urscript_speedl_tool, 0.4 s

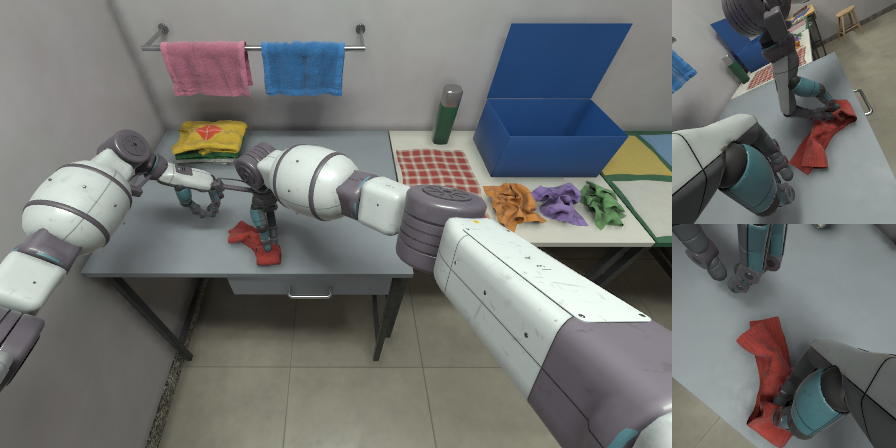R -191 724 563, 9 82 -57, -11 58 81, 0, tips 21 45 154, 30 66 155, 6 65 154. L -366 670 638, -1 100 0, -91 -1 -42, 4, tips 21 -46 153, 30 -70 154, 6 -70 154. Base. Head 0 49. Camera 1543, 0 75 66, 100 0 0

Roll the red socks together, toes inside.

speedl(in_tool([0.000, 0.012, -0.011, -0.61, 0.00, 0.00]), a=5) # right
rq_move(204) # right
set_thumb([-0.002, -0.025, 0.002]) # right
set_index([0.001, 0.026, 0.000]) # right
set_middle([0.000, 0.020, 0.001]) # right
speedl(in_tool([0.000, 0.000, 0.000, 0.00, 0.00, 0.00]), a=5) # left
rq_move(246) # left
set_thumb([0.000, 0.000, 0.000]) # left
set_index([0.000, 0.000, 0.000]) # left
set_middle([0.000, 0.000, 0.000]) # left
set_base([0.000, 0.000, 0.000])
set_head([0.00, 0.00])
